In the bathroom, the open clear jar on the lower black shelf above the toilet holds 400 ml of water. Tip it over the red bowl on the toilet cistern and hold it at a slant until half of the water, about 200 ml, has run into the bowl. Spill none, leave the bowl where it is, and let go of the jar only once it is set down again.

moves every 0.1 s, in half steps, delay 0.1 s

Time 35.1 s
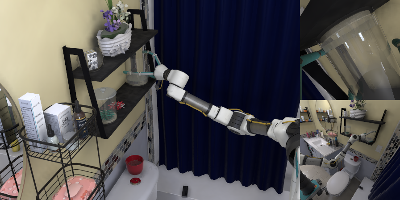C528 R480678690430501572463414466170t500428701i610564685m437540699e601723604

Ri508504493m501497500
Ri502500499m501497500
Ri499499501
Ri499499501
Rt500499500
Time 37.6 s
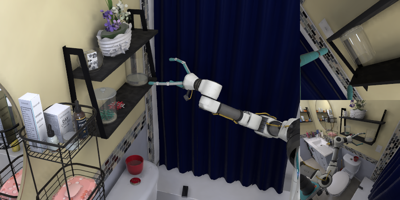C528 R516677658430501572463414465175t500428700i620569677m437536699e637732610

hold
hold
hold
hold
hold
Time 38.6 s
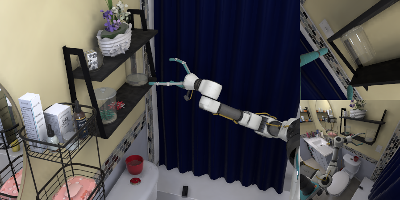C528 R516677659430501572463414466175t500428700i620569677m437536699e637732610

hold
hold
hold
hold
hold
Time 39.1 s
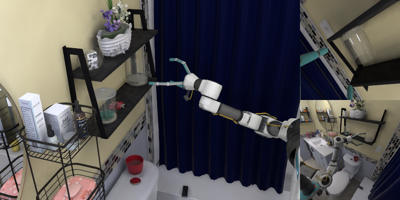C528 R516677659430501572463414466175t500428700i620569677m437536699e637732610

hold
hold
hold
hold
hold
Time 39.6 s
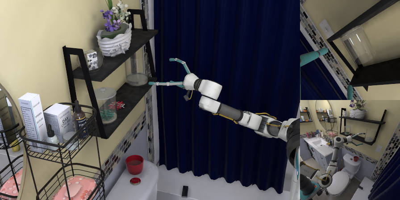C528 R516677659430501572463414466175t500428700i620569677m437536699e637732610

hold
hold
hold
hold
hold
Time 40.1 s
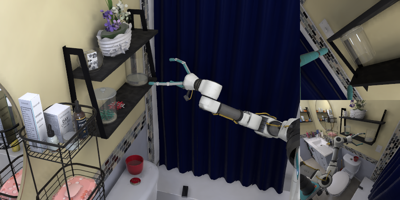C528 R516677659430501572463414466175t500428700i620569677m437536699e637732610

hold
hold
hold
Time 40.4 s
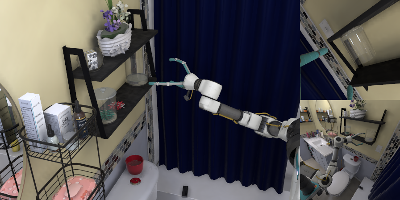C528 R516677659430501572463414466175t500428700i620569677m437536699e637732610

hold
hold
hold
hold
hold
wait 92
done
